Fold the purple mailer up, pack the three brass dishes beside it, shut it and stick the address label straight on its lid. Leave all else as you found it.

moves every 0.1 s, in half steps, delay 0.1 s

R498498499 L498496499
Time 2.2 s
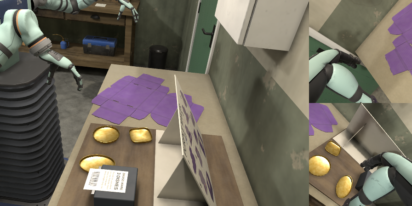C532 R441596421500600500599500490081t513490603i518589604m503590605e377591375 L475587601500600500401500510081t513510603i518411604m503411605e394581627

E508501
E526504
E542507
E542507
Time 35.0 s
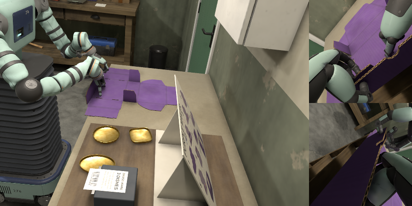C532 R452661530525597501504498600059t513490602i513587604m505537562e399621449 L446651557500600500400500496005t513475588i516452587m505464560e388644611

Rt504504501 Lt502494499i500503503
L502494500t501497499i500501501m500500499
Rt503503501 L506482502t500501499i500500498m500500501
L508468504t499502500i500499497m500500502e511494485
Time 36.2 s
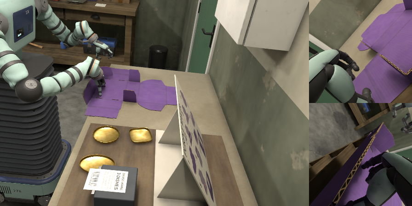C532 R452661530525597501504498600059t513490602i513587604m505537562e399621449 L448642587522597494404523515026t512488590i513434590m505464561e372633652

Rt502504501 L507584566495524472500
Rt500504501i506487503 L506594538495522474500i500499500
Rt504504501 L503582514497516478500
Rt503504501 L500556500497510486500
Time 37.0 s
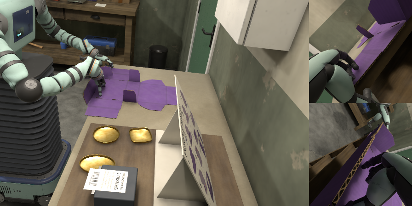C532 R452661530525597501504498600059t513490601i513587604m505537562e399621449 L450666600543589484417546532028t513489591i513432591m505464562e353631658

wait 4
Rt502504501
Rt500504501
Rt504504501
Rt503504501
hold
hold
Rt502504501
Rt500504501
Rt503504501
hold
hold
Rt503504501 L524496491
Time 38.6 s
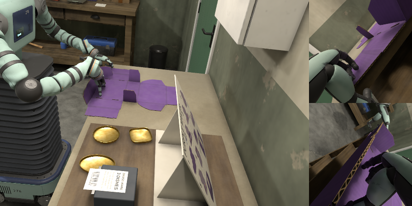C532 R452661530525597501504498600059t513490602i513587604m505537562e399621449 L450666600543589484417546532028t513489591i513432591m505464562e353631658

Rt502504501 L543494484
Rt500504501 L531488488502500504500
Rt504504501 L512478495502500508500
L502468500
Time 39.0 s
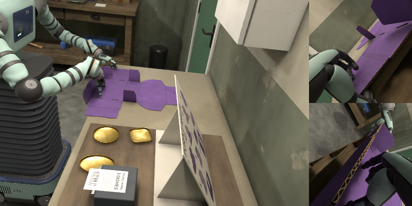C532 R452661530525597501504498600059t513490601i513587604m505537562e399621449 L456663598540590485416543532029t514489591i513432591m505464562e361630658

Rt503504501 L502462498
Ri505487503 L506458494
L508452490
Rt501504501 L507446484t499500499
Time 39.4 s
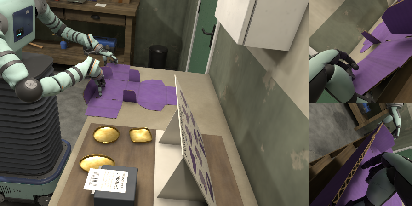C532 R452661530525597501504498600059t513490602i513587604m505537562e399621449 L457656597540590485415543532029t513489591i513432591m505464562e363628659

Rt500504501 L505442476500502500500
Rt503504501 L500438466500512500500e543470512
Rt502504501 L498438456500522500500e551458516
Ri506487503 L497442446500528500500e555454513
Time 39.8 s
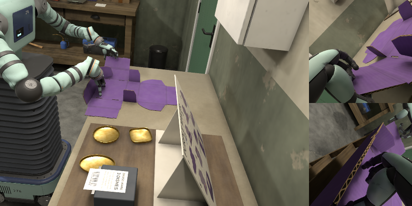C532 R452661530525597501504498600059t513490602i513587604m505537562e399621449 L457643591539590483418543537028t513489590i513432591m505464562e370624661

Rt500504501 L495446436500534500500e558454507
Rt503504501 L493454428500538502500
Rt504504501 L492462424500538502500
L493472428498534500500
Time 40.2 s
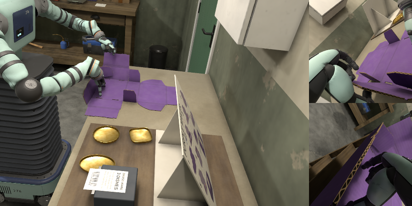C532 R452661530525597501504498600059t513490601i513587604m505537562e399621449 L456633576533591474430542558028t512489590i513432591m505464562e383615662

Rt502504501 L493482434498528500500t501500500
Rt500504501 L494488454500518500500
Rt504504501 L497490476
Rt503504501 L500474490t502500500
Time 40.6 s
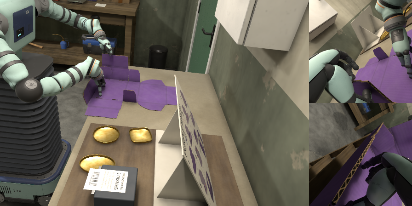C532 R452661530525597501504498600059t513490601i513587604m505537562e399621449 L454629564528591468441542569028t512489590i513432591m505464562e393611658

Rt502504501 L500456496
Rt500504501 L504444496
Rt504504501 L508444494
L506466496t499500500
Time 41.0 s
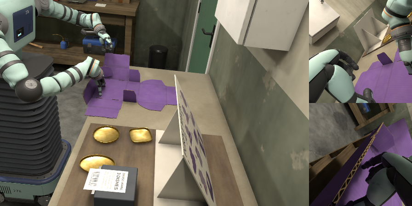C532 R452661530525597501504498600059t513490601i513587604m505537562e399621449 L455620563528591468441542569028t514489590i513432591m505464562e397607658

Rt503504501 L502488498
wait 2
Rt502504501
Rt500504501
Rt504503501 Lt500501501i500498501m500500501
Rt502504501 Lt501508507i500488504m499496511
Lt501520510i501473504m498479529
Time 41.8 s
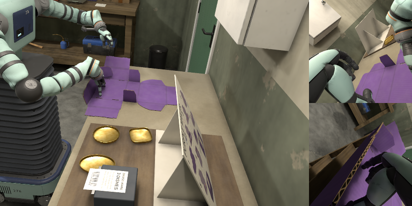C532 R452661530525597501504498600059t513490602i513587604m505537562e399621449 L455617563528591468441542569031t513491592i513430593m505463564e399604657

Rt500504501 Lt501531505i503465499m498445533
Rt504504501 Lt499535492i505469494m499432519
Li504482494m500446503
Rt503504501
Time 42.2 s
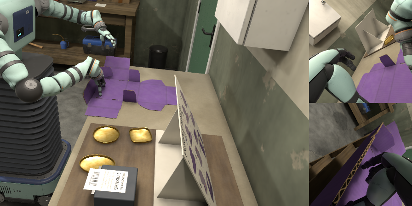C532 R452661530525597501504498600059t513490602i513587604m505537562e399621449 L455617563528591468441542569081t514520597i516395592m503409598e399604657

Lm500488495
Lt500503497
Rt502504501
Rt500504501 Li500499500
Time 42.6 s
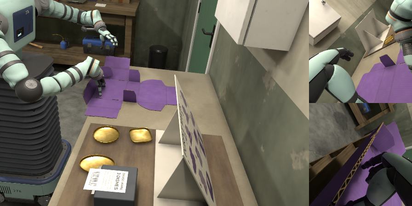C532 R452661530525597501504498600059t513490601i513587604m505537562e399621449 L455617563528591468441542569081t513531589i518390590m503389591e399604657

Rt503503501
Rt502504501
Ri506487503
Rt500504501
Rt504504501
hold
Rt503504501
hold
hold
Rt502504501
Rt503503501
Rt502504501
Rt503504501
Rt502504501
Rt503504501
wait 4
R498496496t500506503i502488502 L499512478508512504500t500497503i500506504m500505503
R496468494494500502500t500511500i500485493e510486498 L496530454520526505500t500491508i500512509m500510508
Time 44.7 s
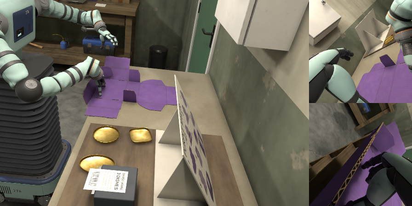C532 R452661530525597501504498600059t513490602i513587604m505537562e399621449 L455617563528591468441542569081t513531589i518390590m503389591e399604657

R494432490498508504500t499516492i498486487 L495548438530538509500t500489509i500514510m500513509
R481410483500518506500t499515487i498493486 L495564430537548510500t500490507i500513508m500512508
R464426456502526510500t499510488i499500494 L501578442539552510500t500493504i500513508m500513508e562498419
R451450430505532512500t499501495i500499497 L510588459537550510500i500512505m500512505e548510420
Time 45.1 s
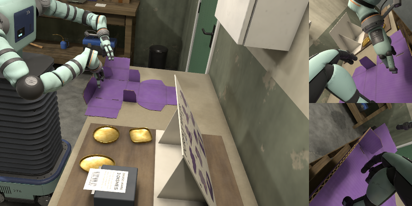C532 R451649528522598498511499599033t514507598i513569594m505537562e401615445 L455628551515597482461522589081t513522597i517403600m503401600e411601646

R444472417505534512500t500501498 L515596473526536507500t500496502i500510504m500511503
R442490411505534512500t500507498i501494498m500500499 L517596483516520503500t500495503i500503502m500505501
R438498413505534514500t500501499i500499500m501500500 L514578491508508502500t500492504i500502501m500504501
R438502417505534514500t500504499i500495499m500500499 L508554496t500493503
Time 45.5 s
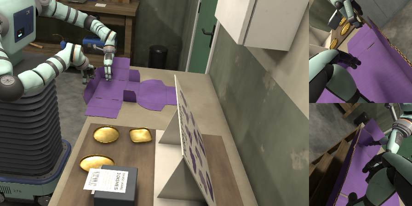C532 R437642508512599498538497592026t513513591i513566591m505537562e384607424 L458652545506600501488500599081t513515601i517414605m503414605e418608630

R436520427503534514500t500497500i500502500m500500501e409480448 L502536500500500498500t500494502m500502500
R437538443503534512500t500498500i500502500 L500524500t500495502
R460548468502528510500 L500518502
R486546491502520508500 L498516502t500497501
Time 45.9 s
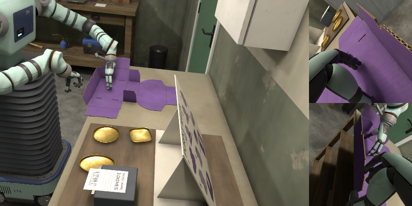C532 R424648494503600499561499579028t513511591i513567591m505537563e366605416 L459660544507600501488500599080t513508604i517415605m503416605e416611628

R498528500
L500510504
Li501501500
Lt500498500
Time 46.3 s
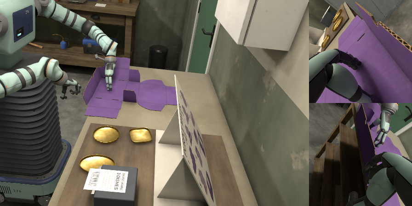C532 R423653493500600500566500575029t513511591i513568591m505537563e365608417 L459660544507600500488501599079t513507604i517415605m504416604e416612628

Lm500500502
hold
R502498502 Lt500497501
Li500501500
R502500502 Lt500497501m499499502
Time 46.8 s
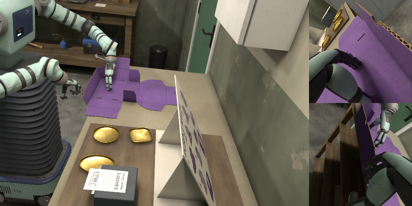C532 R423653494500600500565500576029t513511591i513568591m505537563e365608417 L459660544508600499488502599079t513507604i518415605m504416605e416612628

hold
R500498500 Lt500497501
hold
R508496502500512500500
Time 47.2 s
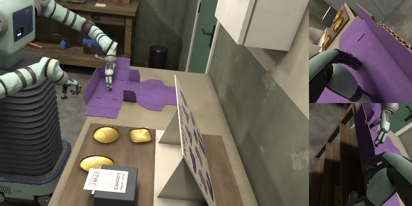C532 R423653494500600500565500576029t513511591i513568591m505537563e365608417 L459660544508600499488502599077t513506605i518416605m504416605e416612628

R522492503502530500500
R532490506502546500500 Lt500497500
R535494512500562500500
R535498522498572500500
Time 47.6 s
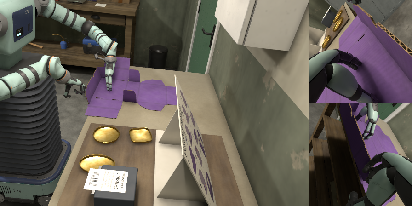C532 R429652495500600501583500555029t513511591i513568591m505537563e367612420 L459660544508600499488502599077t513505605i518416605m504416606e416612628

R540498538500578500500e556578581 Lm499499501
R542498550500580500500e567582607
R543496556498576500500i499500500e566574625
R539492556498558500500t500505500i500495500e554554620
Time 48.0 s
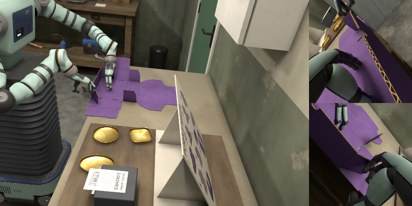C532 R439652505499600501600501493028t513511591i513567591m505537563e382631443 L459660544508600499488502599077t512505604i518416605m503416606e416612628

R529490555498532498500e541530594 Lm499499500
R518492551t501510500i501491500e533514564
R512496549500498500500t501504500i500498500m500500499e528502545
R508498546500490500500t501505499i501494498m500500498 Lt501498501m499499501
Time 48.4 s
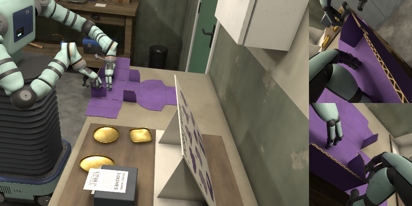C532 R443651516500600500598500479017t513518591i514560592m505537562e390635459 L459660544508600500488501599077t512505604i518416605m503416605e416612628

R504498538500486500500t501509497i502490495m500500497 Li500499500
R501498528500490500500t501515494i503484492
R501498516t501512495i502489495m500500497
R500498508500498500500t502509498i501494500m500500497
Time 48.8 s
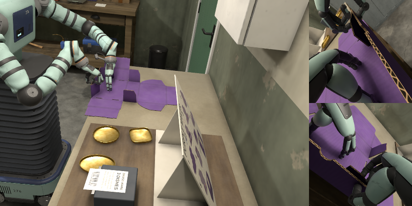C532 R444651522500600500599500486004t514526588i516550586m505537560e392635462 L459660544508600500488501599077t513505605i518415605m503416605e416612628

Rt501502500i499501504 Lt501499500
Rt502503500i499500503m500500497
Rt502504500i500498502
R502492498t501502500i500499500m500500499 Lt501499500
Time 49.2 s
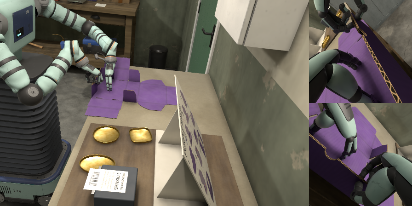C532 R444651523500600500599500486001t514529588i516549589m505537556e392635463 L459660544508600500488501599077t513505605i518415605m503416605e416612628

R506478496t499500501i500500499m500500501 Lm500499501
R510464496t499499499i500501498m500500502
R510452496t499498500i500502499 Lt501500500
R504454466502496494500t500499499i500503500
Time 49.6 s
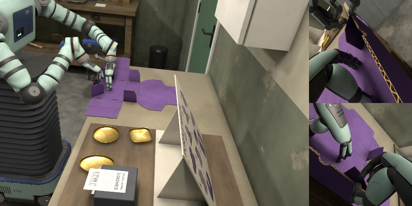C532 R446644522500600500599500486003t513527589i516549588m505537557e394634465 L459660544508600500488501599077t513505604i518415605m503415605e416612628

R496466418501486482500t500491501i499511502m500500502
R488484384501480476500t499486502i498516502m500499503
R486498375503478474500t499488502i498515502m500500504e406446338
R488516380503478474500t499491501
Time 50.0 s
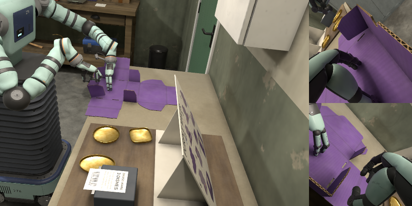C532 R444640500516599503599484499021t513516591i514563591m505536560e381626437 L460660544508600499488501599077t513505604i518415605m504416605e416612628

R491536392503476472500i499504501m500501502
R496562414503476472500
R501588440501478472500m500500501 Lt501500500
R502594468501480476500t501499499
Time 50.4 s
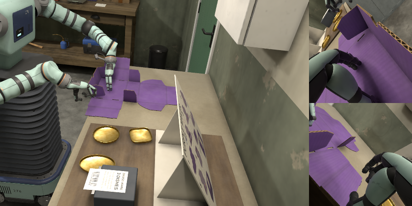C532 R444650482533594507593466514027t512512591i513567591m505537562e360618421 L459660544508600499488502599077t513505604i518415605m503416605e416612628

R500580490503484482500
R500550500503490488500
R500520502502496494500
hold
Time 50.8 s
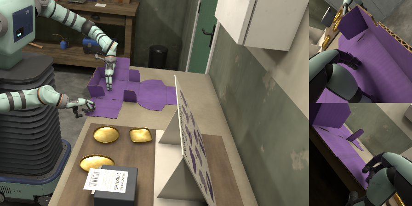C532 R444665479543589512586455523028t513511590i513567591m505537562e349623423 L459660544508600499488502599077t513506604i518415605m503416605e416612628

R500496502500500500500
L498510502t501499500
R514498503
R538498506 Lt501498500
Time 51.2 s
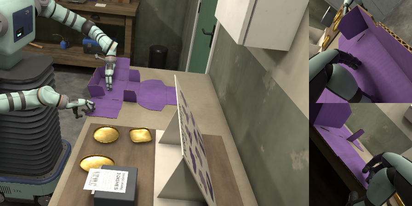C532 R446665479544589512586455523028t513511590i513567591m505537562e349624423 L459660544508600499488502599077t513506604i518415605m503416605e416612628

R540490506500498502500 Lt501497501m500499502
R520480503498500506500 Lt501496501
R504472502498500506500e525472483
R502464502e519470483
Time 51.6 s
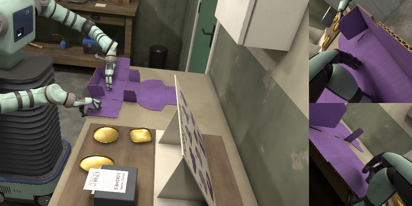C532 R451663480541590512587457524028t513511590i513567591m505537562e356622423 L459660544508600499488502599077t513505604i518415605m503416606e416612628

R504460502
R506456506 Lt501497501m500498501
R507450512t499500500 Lm500498500
R507444520
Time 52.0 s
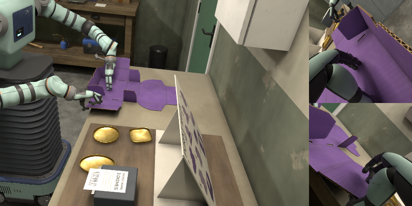C532 R452654481541591512587458524028t513511590i513567591m505537562e359617420 L459660544508600499488502599076t513504604i518415605m503416606e416612628

R505440528500494500500
R502438538500484500500
R500438550500476500500
R501442560500468500500
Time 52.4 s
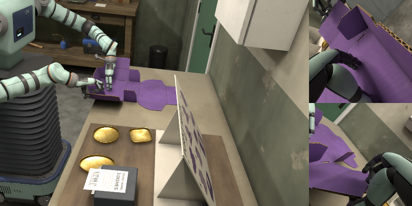C532 R453641488540590515585457531029t512511591i513567591m505537562e366611418 L459660544508600500488501599076t513504605i518415605m503416605e416612628

R499450568500464500500
R498458574500462502500t501501500
R498468574500464502500
R499476570502468500500
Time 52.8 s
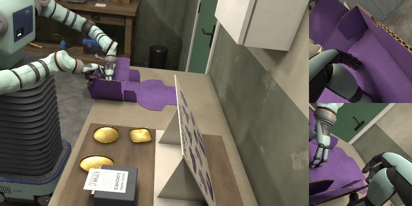C532 R452631503534591524574458553028t512511591i513567591m505537562e377602419 L459660544508600500488501599076t513504605i518415605m503416605e416612628

R499484556502476500500
R498492534
R499484516
R500464506
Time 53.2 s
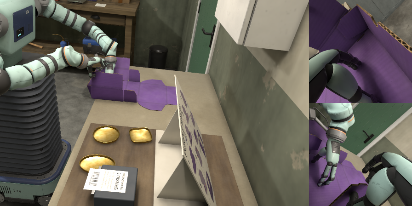C532 R452628514531591529566458562028t513511591i513567591m505537562e386600423 L459660544508600500488501599076t513504605i518415605m503416605e416612628

R502448504
R506442506
R506454504
R502478502t500499500
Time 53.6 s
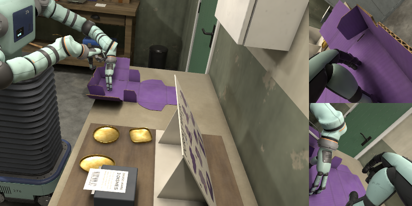C532 R453618515531591529566458562028t513512591i513567591m505537562e389594423 L459660544508600500488501599076t513504605i518415605m503415605e416612628

Lm501499500
R500498500
Lm501499501
Rt500499501i500502501m500500501
Rt501492507i500511504m499503511
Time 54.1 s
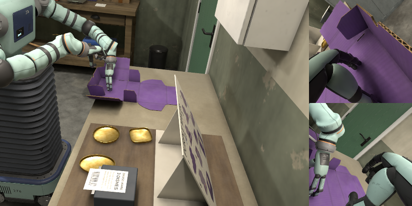C532 R453617515531591529566458562029t513511591i513567591m505537562e390592423 L460660544507600500488501599076t513504605i518415605m503415605e416612628

Rt501480510i501528504m498521529
Rt501469505i503536499m498555533
Rt499465492i505531494m499568519
Ri504519493m500554503
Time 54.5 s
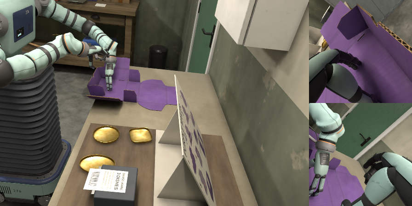C532 R453617515531591529566458562066t514494600i514592596m504553590e390592423 L460660544508600500488501599076t513504605i518415605m503415605e416612628

hold
Rm500512495
Rm500506497
Re500512504
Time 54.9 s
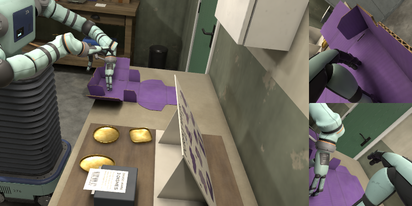C532 R453617515531591529566458562081t513469589i517610590m503608593e390592423 L460660544508600500488501599076t513504605i518415605m503415605e416612628

Re497546512
Re493576522
Re490590533
Re490592543
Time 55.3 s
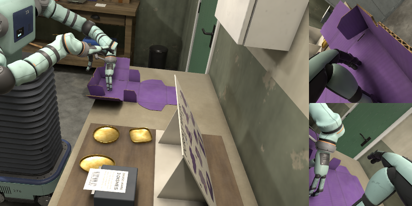C532 R453617515530591529566458562081t513469589i517610590m503611591e389601425 L460660544508600500488501599076t513504605i518415605m503415605e416612628

Re490592553
Re491588562
Re492560548
hold
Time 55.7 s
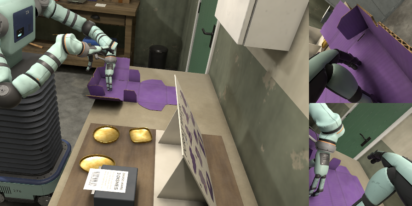C532 R453617515530591530566458562081t513469589i517610590m503611591e386621436 L460660544508600500488501599076t513504605i518415605m504415605e416612628

hold
Ri500499501m500499501 L500506502t500497501i500501500m500500501
Rt500506505i500493505m500493505 L506486508502502498500t500494500i500507500m500506500
R502500504498498500500t500511509i500488509m500488509 L515458515502504494500t499489500i500512500m500512500
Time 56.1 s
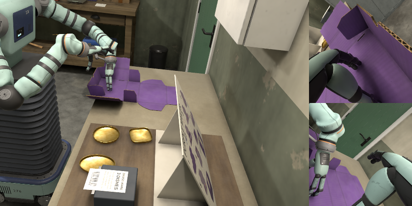C532 R453617515531591529566458562081t513469589i517610590m503610592e386624438 L460660544508600500488501599075t513503605i518416605m504415606e416611629

R511508518490490498500t500511509i500488509m500488509 L527424523502508492500t499492499i500512500
R522516535482478497500t500508506i500489508m500489507 L540408532502510490500t499492499i500512500m500512500
R539530552472466495500t500505503i500495503m500495503 L556418547501510488500t500491499i500512500m500512500
R549540564464458494500t500504502i500496502m500497502e573476557 L571436561501510486500t500489500i500512500m500512500
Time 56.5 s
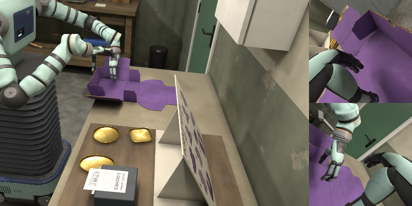C532 R457620520529593524557464574081t513480598i517597600m503597601e394621443 L468644550515599500494500600050t512492605i518430605m504429605e419601632

R549552562462456494500t500502501i500497501e567478565 L579450564501508488500t500489500i500510500m500512500
R543564554460456494500t500498498i500495502m500497501e555480565 L579464562499508488500t500491500i500505500m500505500
R534576538460454492500t500497498i500499500m500499500 L574504549t500497500i500503500m500504500
R525584525464458492500t500501500i500501499m500499500 L564546531t500497500
